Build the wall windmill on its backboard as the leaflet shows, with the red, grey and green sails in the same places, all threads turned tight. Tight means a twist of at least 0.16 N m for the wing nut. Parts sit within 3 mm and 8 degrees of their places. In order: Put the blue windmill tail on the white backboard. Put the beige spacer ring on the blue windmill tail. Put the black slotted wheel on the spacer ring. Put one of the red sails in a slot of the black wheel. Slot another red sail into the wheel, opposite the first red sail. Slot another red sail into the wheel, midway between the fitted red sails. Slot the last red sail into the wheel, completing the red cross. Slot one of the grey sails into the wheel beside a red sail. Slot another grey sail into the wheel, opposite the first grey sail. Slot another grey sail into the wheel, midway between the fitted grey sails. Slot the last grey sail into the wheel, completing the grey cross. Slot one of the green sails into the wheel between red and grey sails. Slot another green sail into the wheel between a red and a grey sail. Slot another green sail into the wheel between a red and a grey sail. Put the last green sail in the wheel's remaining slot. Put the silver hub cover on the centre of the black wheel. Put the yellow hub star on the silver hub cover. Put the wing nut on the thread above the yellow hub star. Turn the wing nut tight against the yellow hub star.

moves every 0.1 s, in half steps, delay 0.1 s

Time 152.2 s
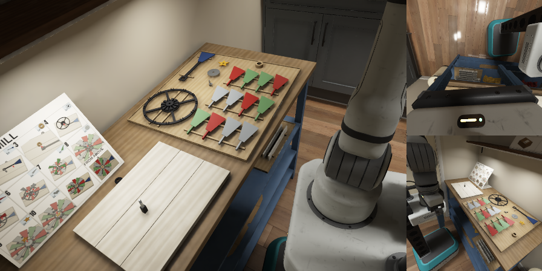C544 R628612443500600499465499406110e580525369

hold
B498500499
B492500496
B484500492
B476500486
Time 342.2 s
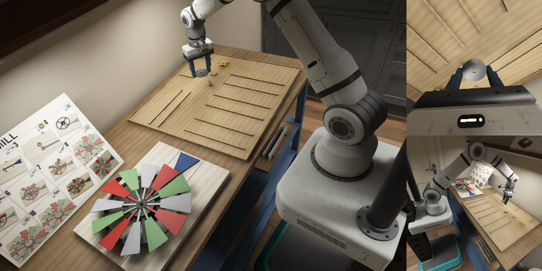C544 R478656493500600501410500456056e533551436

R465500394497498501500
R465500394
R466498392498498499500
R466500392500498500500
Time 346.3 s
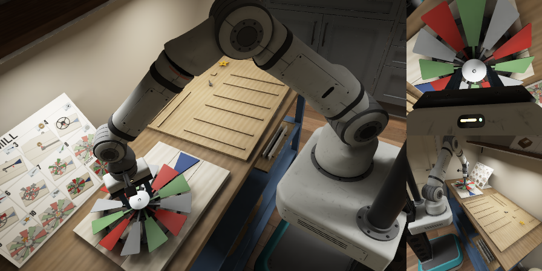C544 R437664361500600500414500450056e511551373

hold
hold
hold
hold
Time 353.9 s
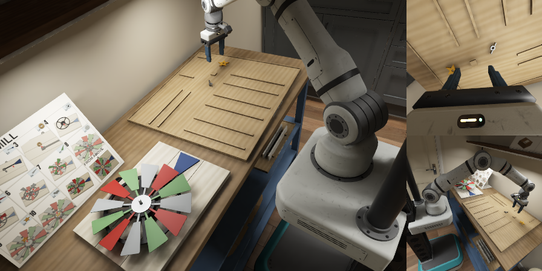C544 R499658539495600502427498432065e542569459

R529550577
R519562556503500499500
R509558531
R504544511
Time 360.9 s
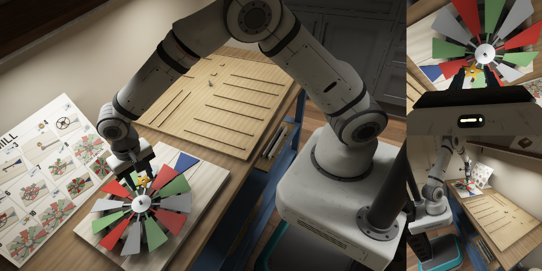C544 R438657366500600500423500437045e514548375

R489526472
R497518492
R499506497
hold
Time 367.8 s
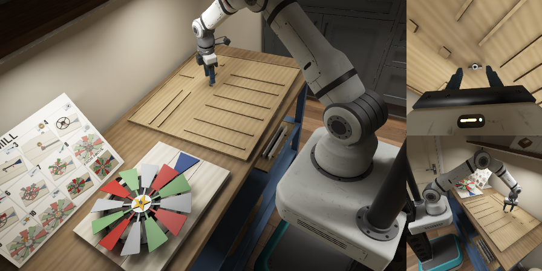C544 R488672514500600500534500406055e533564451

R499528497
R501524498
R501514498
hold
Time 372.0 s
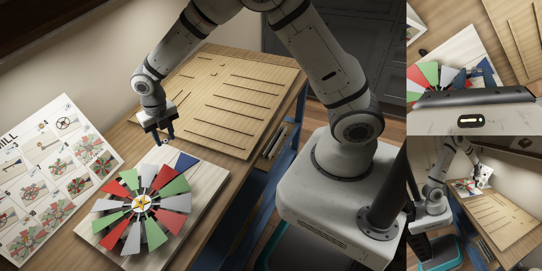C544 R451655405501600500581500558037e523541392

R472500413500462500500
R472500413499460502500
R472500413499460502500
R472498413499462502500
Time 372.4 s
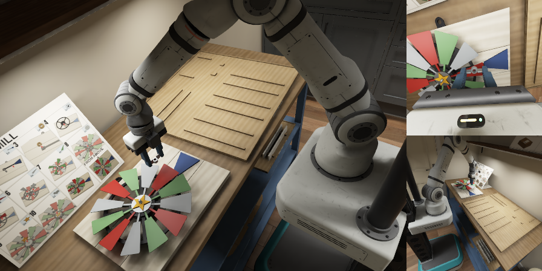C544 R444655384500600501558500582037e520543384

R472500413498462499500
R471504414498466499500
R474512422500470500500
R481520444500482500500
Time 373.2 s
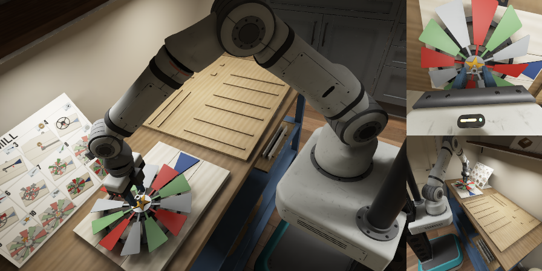C544 R436660361501600500532500595037e512550373

hold
hold
R500500500
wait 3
R500502500
R500506500
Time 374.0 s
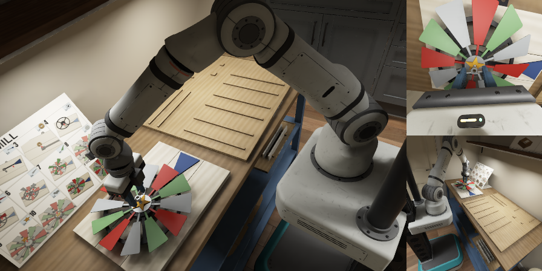C544 R436660361501600500533500595037e512550373

R502510501
R502512501
R500512500
R500508500
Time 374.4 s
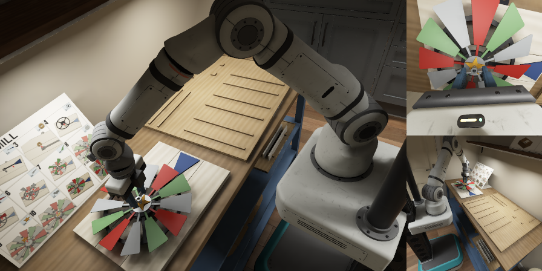C544 R436663361501600500533500595037e511551373

hold
hold
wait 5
R500500500499502502500
R500500500499532502500
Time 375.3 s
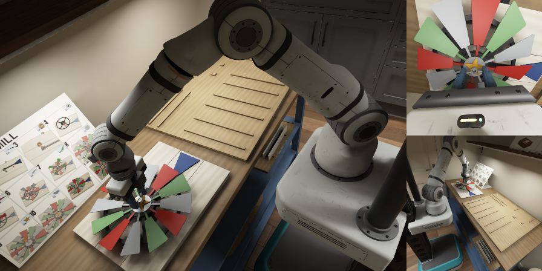C544 R436663361500600500533500594037e511551373

R500502500500570500500
R500504500500592500500
R500504500500596500500
R500504500498596499500
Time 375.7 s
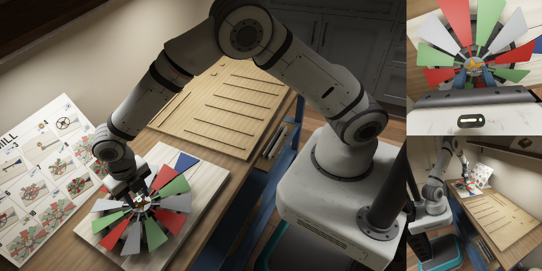C544 R436663361500600500581500559037e511551373

R500504500498596499500
R500504500500596500500
R500502500500596500500
R500502500498596499500
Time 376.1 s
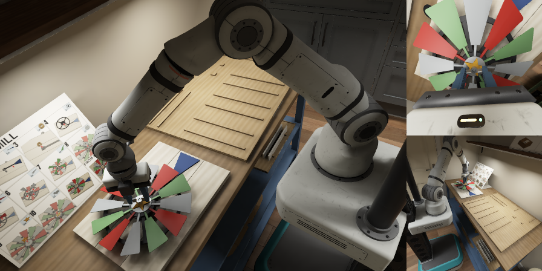C544 R437663361500600500599500483037e511551373

R500502500498596499500
R500502500498596499500
R500502500499596497500
R500502500499596497500
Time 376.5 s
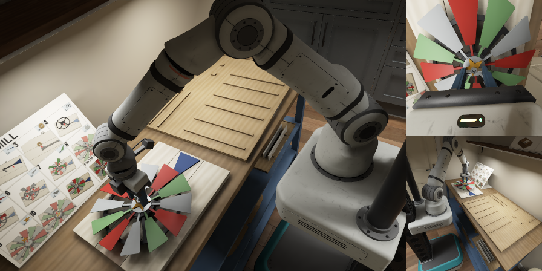C544 R437663361500600500563500423037e511551373

R500502500498596499500
R500502500498596499500
R500502500498596499500
R500502500498596499500
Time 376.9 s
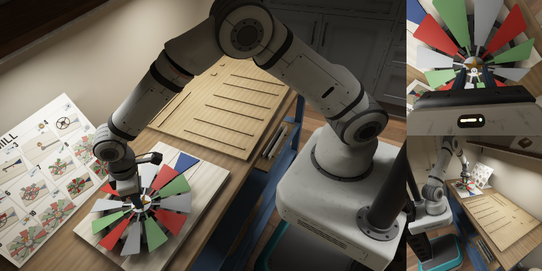C544 R437663361499600500498500400037e512551373

R500502500498598499500
R500502500498598499500
R500502500498596499500
R500502500498596499500
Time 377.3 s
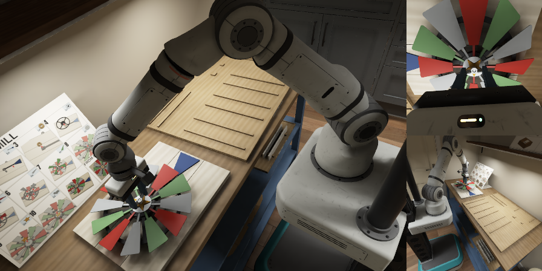C544 R437663361500600501432500426037e511551373

R500502500498596499500
R500502500498596499500
R500502500498596499500
R500502500498596499500
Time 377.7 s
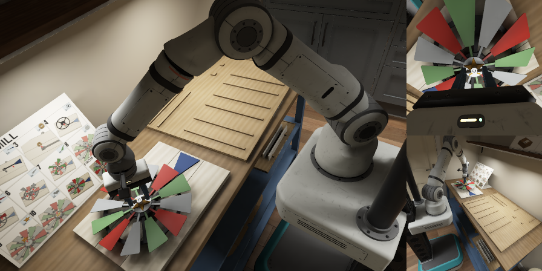C544 R437663361500600501402500480037e511551373

R500502500498596499500
R500502500500596500500
R500502500500596500500
R500502500500596500500
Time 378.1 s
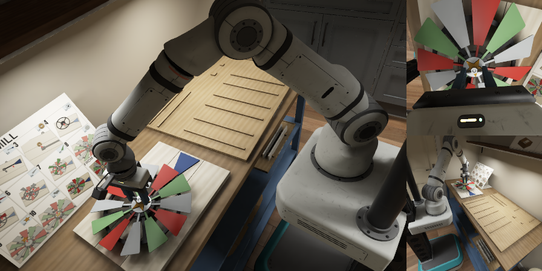C544 R436663361500600500417500556037e511551373

R500502500500598500500
R500502500498590499500
R500502500498556499500
R500502500500522500500
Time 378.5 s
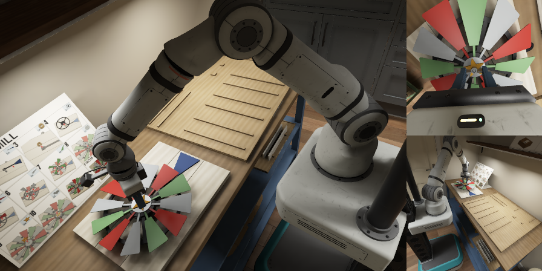C544 R436663361500600500456500590037e511551373

hold
hold
R500502500500500500510
R500502500500496500500
R500502500500458500500
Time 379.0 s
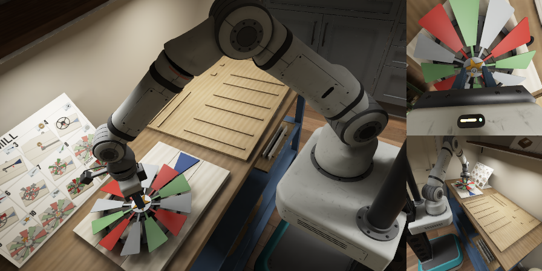C544 R436663361500600500454499589037e511551373

R500502500500416500500
R500502500500396500500
R500500500500394500500
R500498500500394500500
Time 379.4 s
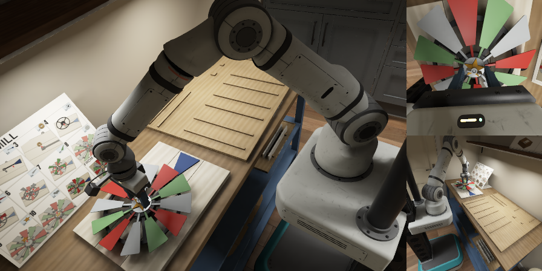C544 R436664361500600500406500533047e511551373

R500500500500394500500
R500500500499394502500
R500500500499394502500
R500500500500394500500
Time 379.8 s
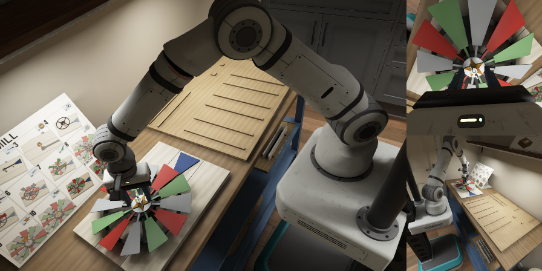C544 R436664361500600500406500466047e511551373

R500500500502394501500
R500500500502394501500
R500498500500394500500
R500500500500394500500
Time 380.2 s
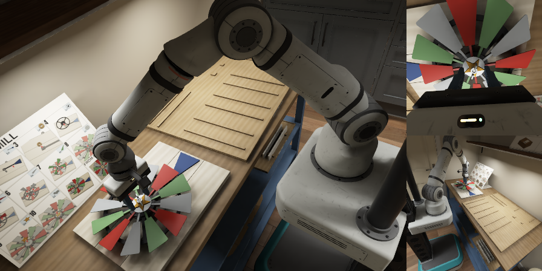C544 R436664361500600500467500405047e511551373

R500500500500394500500
R501500498500394500500
R500500500499394502500
R500500500499392502500
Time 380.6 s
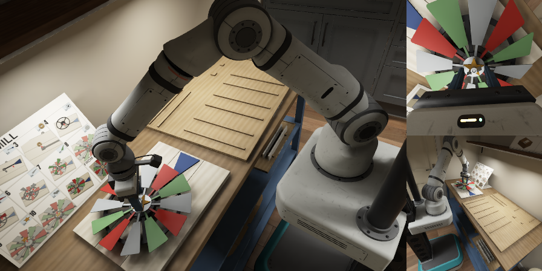C544 R436664361500600499544499410047e511551373

R502500501502394501500
R500500500502394501500
R500500500500394500500
R500500500499394502500
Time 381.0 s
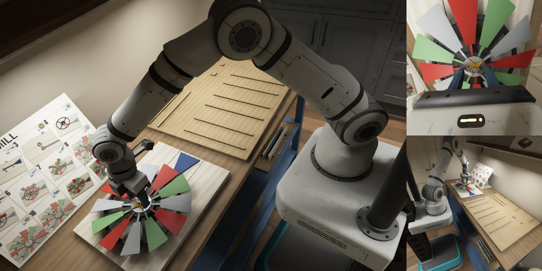C544 R436664361501600500591499459047e511551373

R500500500499394502460
R500498500502394501460
R500500500502402501460
R500500500500440500500
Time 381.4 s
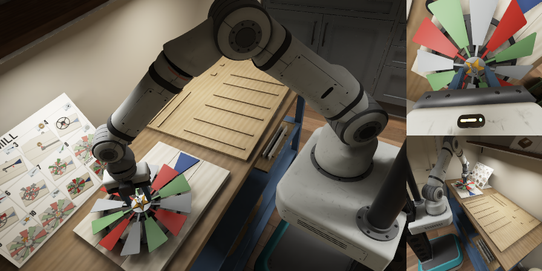C544 R436664361500600500592500539034e511551373

R502500501500488500462
R500500500500542500500
R500500500500584500500
R500500500500602500500
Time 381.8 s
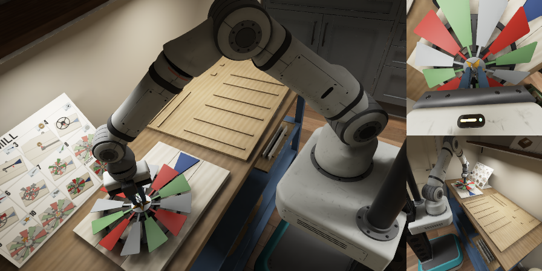C544 R437664361500600500600500502014e511551373

R500500500500606500500
R500500500500606500500
R500500500498604499500
R500500500498604499500
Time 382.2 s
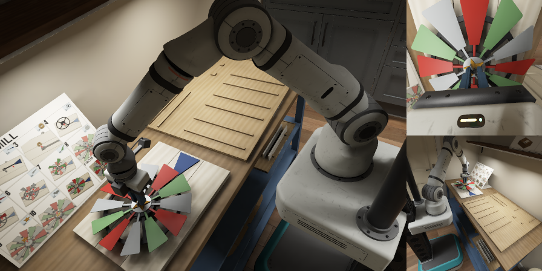C544 R437664361500600500573500432014e511551373

R500500500500606500500
R500500500501606498500
R500500500498606499500
R500500500498604499500
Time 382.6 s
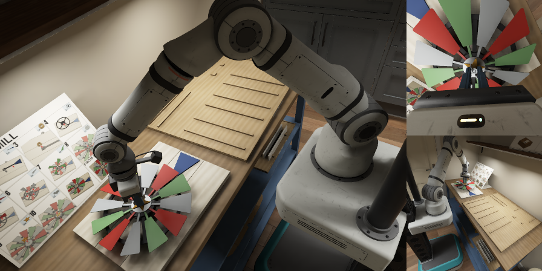C544 R437664361500600500503500400014e511551373

R500500500498604499500
R500500500498606499500
R500500500500606500500
R500500500500606500500
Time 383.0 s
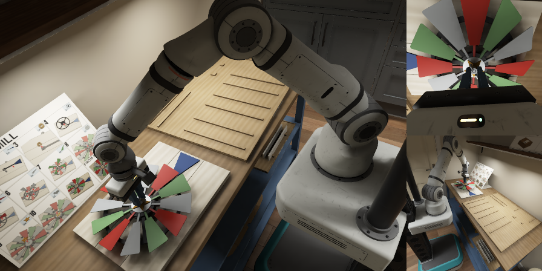C544 R437664361500600500432500427014e511551373

R500500500498606499500
R500500500498604499500
R500500500498604499500
R500500500500606500500
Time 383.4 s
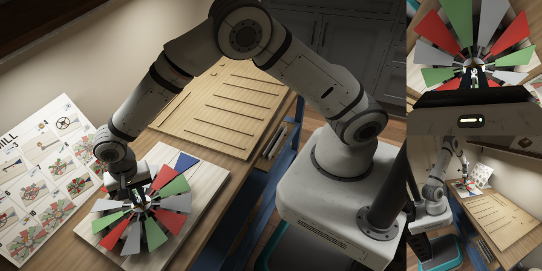C544 R437664361500600500400500496014e511551373

R500500500501606498500
R500500500499604497500
R500500500498604499500
R500500500500606500500
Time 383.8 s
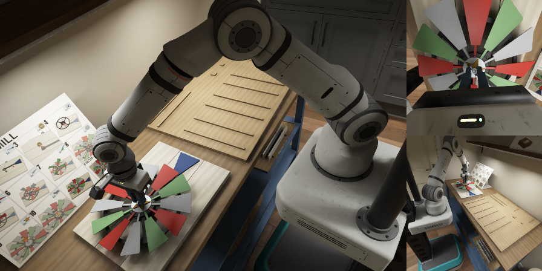C544 R437664361500600500419500559014e511551373

R500500500500600500533
R500500500500564500500
R500500500500520500500
R500500500500462500500
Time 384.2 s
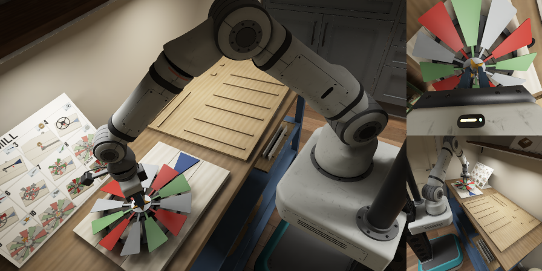C544 R436664361500600500452500588031e511551373

R500500500500418500500
R500500500500398500500
R500500500502394501500
R500498500501392503500
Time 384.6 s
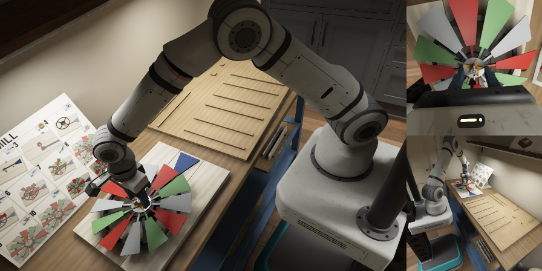C544 R436664361500600501405500532047e511551373

R500498500499392502500
R500500500500394500500
R500500500500394500500
R501500498500394500500
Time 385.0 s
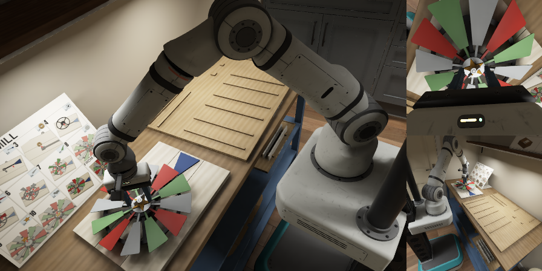C544 R436664361500600500411500455047e511551373

R502498501500394500500
R500500500502394501500
R500500500502394501500
R500500500500394500500
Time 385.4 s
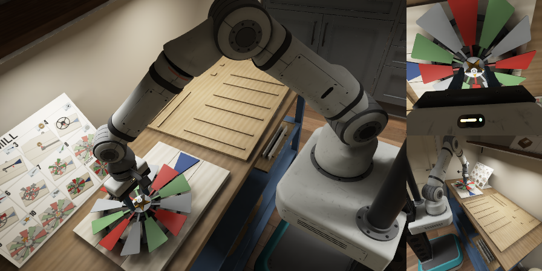C544 R436664361500600500460500408047e511551373

R500500500500394500460
R500500500499394502460
R500500500499400502460
R500498500502438501460
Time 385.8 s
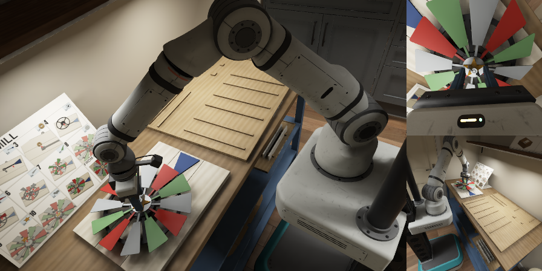C544 R436664361500600499541499409028e511551374

R500500500502476501467
R501500498500496500500
hold
hold
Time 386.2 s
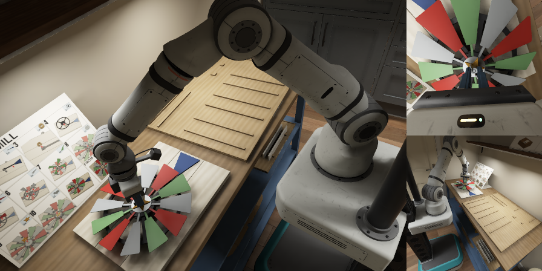C544 R436664361500600500544500410014e511551373

hold
R502500501500502500500
R502500501500512500500
R502500501500548500500
R502500501499584497500
R502500501499602497500
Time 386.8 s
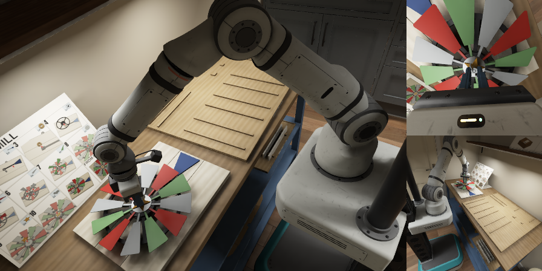C544 R436664361500600500513500401014e511551373

R502500501498606499500
R503500499500604500500
R501500498499604497500
R501500498498606499500
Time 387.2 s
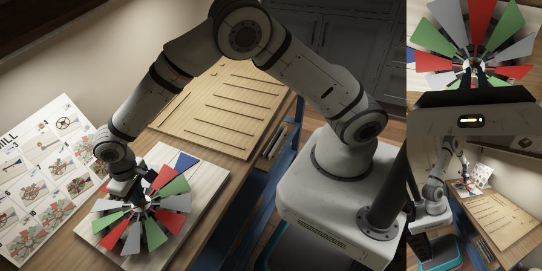C544 R436664362499600500448500415014e511551373

R501500498498606499500
R501500498498604499500
R501500498498606499500
R499500497500606500500
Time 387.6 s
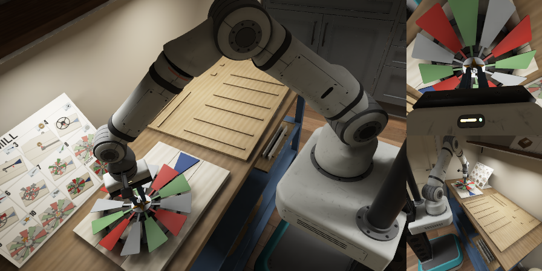C544 R436664362500600500401500486014e511551373

R499500497500606500500
R499500497498604499500
R499500497498604499500
R499500497498606499500
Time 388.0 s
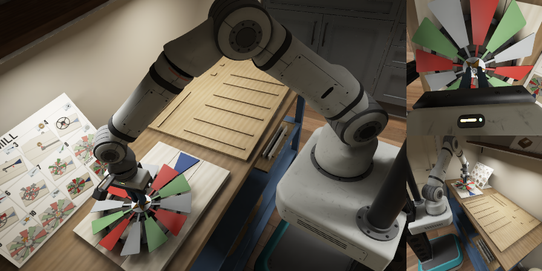C544 R437664362500600501420500559014e511551373

R498500499500600500533
R498500499500564500500
R498500499499520502500
R498500499499462502500
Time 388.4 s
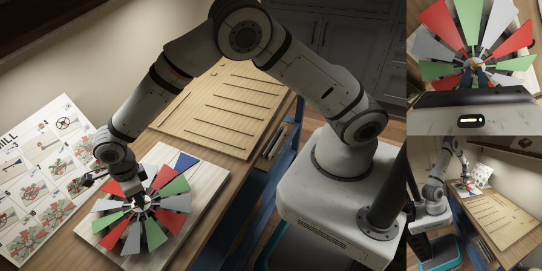C544 R436664361500600501456499590026e511551373

R500498500500418500500
R500498500500398500500
R500500500500394500500
R500500500500392500500
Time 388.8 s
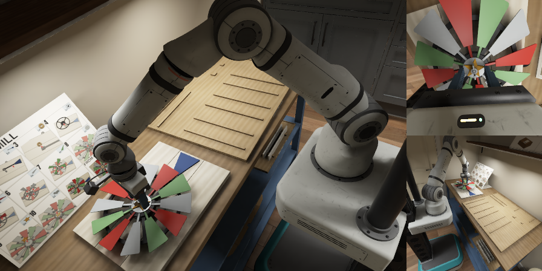C544 R436664361500600500409500541047e511551373

R500500500500392500500
R500500500500394500500
R500498500499394502500
R500498500499394502500
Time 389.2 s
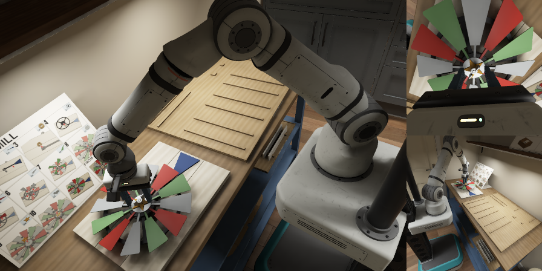C544 R436664361500600500404500474047e511551373

R500500500502394501500
R500500500502394501500
R500500500500394500500
R502498501500394500500
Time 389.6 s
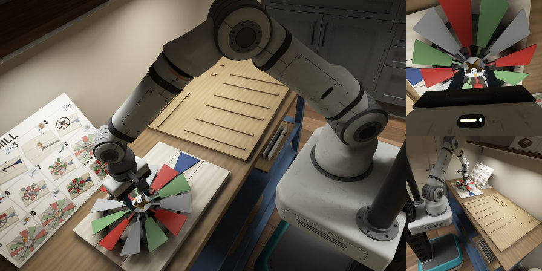C544 R436664361500600500451500413047e511551373

R500500500500394500460
R500500500502394501460
R500500500501400503460
R500498500499438502460
